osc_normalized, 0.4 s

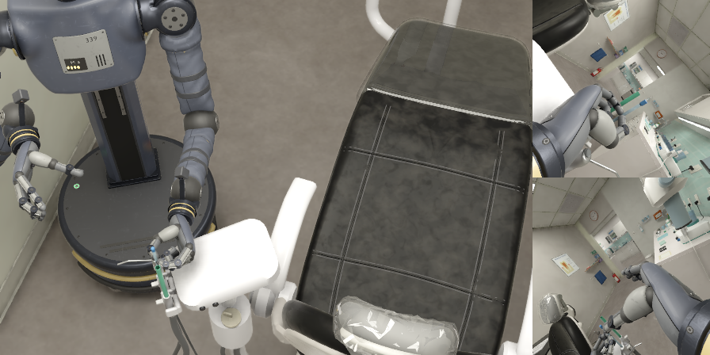R 548 -62 1176, 66 74 -16, 75 -62 22, 96, tips 15 -12 123, 21 106 124, 4 106 125, -13 107 122, -28 104 102. L 662 92 1008, 59 -80 14, -80 -60 -5, 0, tips 19 -38 106, 19 -54 108, 6 -45 63, -10 -43 56, -22 -42 51. Camera 1469 217 2520, -54 8 -84, 19 98 -3

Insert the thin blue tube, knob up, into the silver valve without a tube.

[0.000, 0.000, 0.000, 0.000, 0.000, 0.000, -1.00, 0.000, 0.000, 0.000, 0.000, 0.000, 0.000, 0.000, 0.000, 0.000, 0.000, 0.000, 0.000, 0.000, 0.000, 0.000, -0.004, 0.000, 0.039, 0.000, 0.000, 0.000, 1.00, -0.008, 0.106, 0.059, -0.034, -0.119, 0.119, 0.000, 0.000, 0.000, 0.000, 0.000, 0.000, 0.000, 0.000, 0.000]
